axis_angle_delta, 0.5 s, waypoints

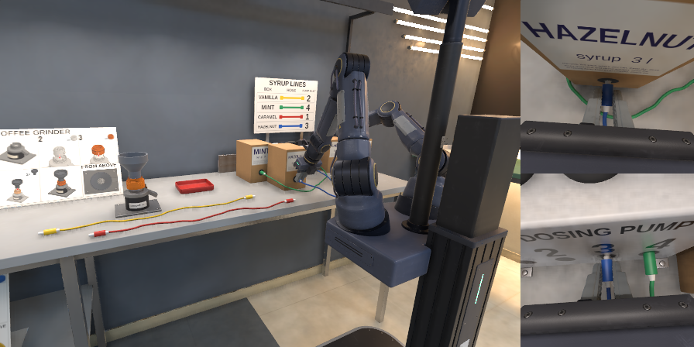R 723 -127 938, 56 1 -83, 1 -100 0, 14. L 482 91 939, 55 0 -83, 1 -100 0, 15. Base. Camera -520 820 1293, 85 -45 -26, -46 -89 3

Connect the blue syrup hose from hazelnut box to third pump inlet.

right position: 1.4 -0.1 -0.2; rotation: -0.11 -0.99 -0.10 0.6; gripper: 0.0
left position: 1.3 0.1 -0.1; rotation: -0.04 -0.99 0.15 0.3; gripper: 0.0
base: 0.0 0.0 0.0
